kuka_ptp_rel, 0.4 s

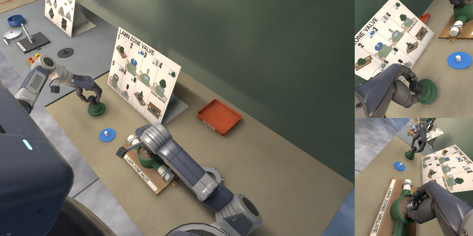R joints 9 42 -70 99 29 -75 20, 407 106 95, 0 0 -100, 63 78 0, 19, tips 15 29 124, 21 63 125, 4 64 125, -12 62 122, -28 64 109. L joints 60 66 -61 42 89 -79 -78, 546 469 79, 0 1 -100, -65 76 0, 30, tips 15 -23 124, 23 -69 125, 5 -67 125, -11 -42 56, -22 -42 51. Torso joints 645. Base. Camera 57 -209 831, 56 28 -78, 41 -91 -4

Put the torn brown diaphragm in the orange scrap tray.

R: GRIP(15.3)
R: SET_thumb({thumb_x 0.1, thumb_y -1.7, thumb_z 0.1})
R: SET_index({index_x 0.0, index_y 1.5, index_z 0.2})
R: SET_middle({middle_x 0.0, middle_y -5.2, middle_z 0.1})
R: SET_ring({ring_x 0.0, ring_y -6.1, ring_z 0.1})
R: SET_little({little_x -0.2, little_y -6.1, little_z 0.0})
L: PTP_REL {A1 5.14, A2 -0.20, A3 -0.32, A4 17.42, A5 -1.61, A6 -3.32, A7 13.30}
L: GRIP(31.9)
L: SET_index({index_x 0.1, index_y -1.1, index_z 0.0})
L: SET_middle({middle_x 0.5, middle_y -2.9, middle_z 0.5})
L: SET_ring({ring_x 0.2, ring_y 2.3, ring_z 6.0})
L: SET_little({little_x -0.4, little_y 1.0, little_z 5.2})
